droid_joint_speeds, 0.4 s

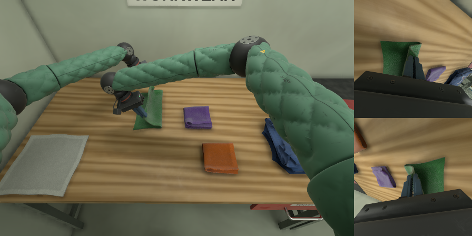R joints 85 1 -107 85 84 -100 86, 698 159 892, 0 -47 -88, 1 88 -47, 4. L joints 72 35 -82 72 100 -67 31, 942 159 892, 0 -46 -89, 0 -89 46, 3. Torso joints 742. Base. Head 0 48. Camera 146 4 1498, 66 0 -75, 0 -100 0

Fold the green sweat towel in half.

[0.02, -0.41, -0.34, -0.44, 0.17, -0.17, -0.06, 1.00, -0.27, 0.08, 0.25, -0.16, 0.39, 0.10, -0.50, 0.99, -0.005, 0.000, 0.000, 0.000, 0.00, 0.00]
